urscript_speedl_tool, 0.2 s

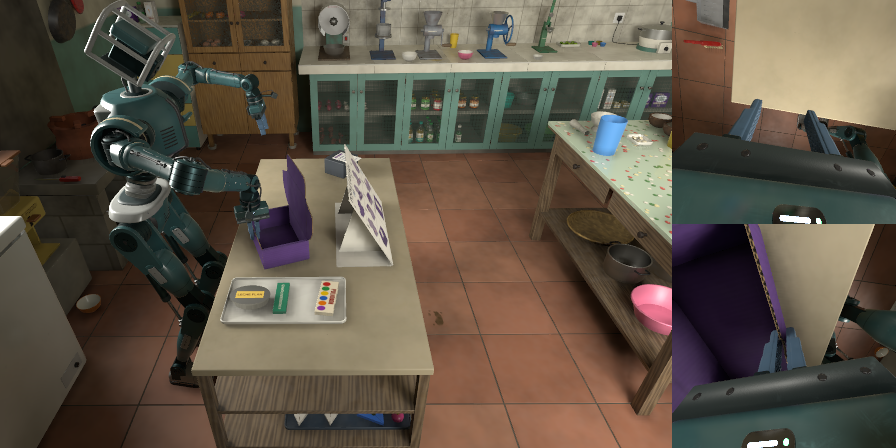R -299 919 1315, 0 100 0, -94 0 -34, 9. L -329 765 1919, 20 98 -1, -4 -1 -100, 60. Base. Camera 980, -1 55 83, 100 1 0

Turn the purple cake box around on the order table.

speedl(in_tool([0.000, 0.000, 0.002, 0.00, 0.00, 0.00]), a=5) # right
rq_move(196) # right
speedl(in_tool([0.000, 0.000, 0.000, 0.00, 0.00, 0.00]), a=5) # left
rq_move(116) # left
set_base([0.000, 0.000, 0.00])
